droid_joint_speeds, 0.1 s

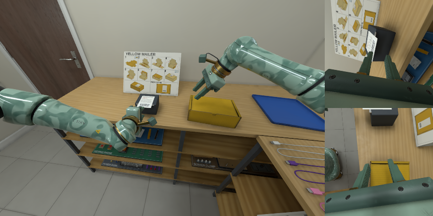R joints 108 37 -78 76 129 -92 -25, 653 -160 166, 23 45 -86, 97 -3 24, 44. L joints 117 29 -125 120 34 -86 52, 616 101 78, 93 -12 -34, -33 4 -94, 30. Torso joints 219. Base. Head 0 37. Camera 207 0 415, 80 0 -60, 0 -100 0

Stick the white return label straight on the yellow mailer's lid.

[0.00, 0.00, 0.00, 0.00, 0.00, 0.00, 0.00, 0.60, 0.00, -0.05, 0.00, -0.20, -0.04, 0.21, -0.10, 0.73, 0.000, 0.000, 0.000, 0.00, 0.00, 0.00]
